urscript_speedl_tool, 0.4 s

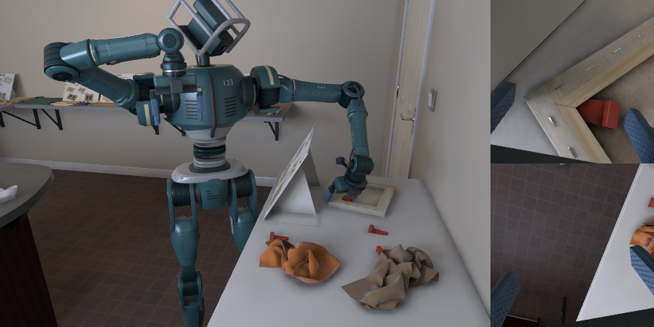R -194 232 993, 0 100 0, 97 0 26, 110. L 348 618 1247, -15 83 54, 97 1 26, 108. Base. Camera 649, -1 35 94, 100 3 0

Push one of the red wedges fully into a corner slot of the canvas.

speedl(in_tool([0.000, 0.000, 0.000, 0.00, 0.00, 0.00]), a=5) # right
rq_move(0) # right
speedl(in_tool([-0.009, 0.000, 0.014, 0.00, 0.00, 0.00]), a=5) # left
rq_move(6) # left
set_base([0.000, 0.000, 0.000])
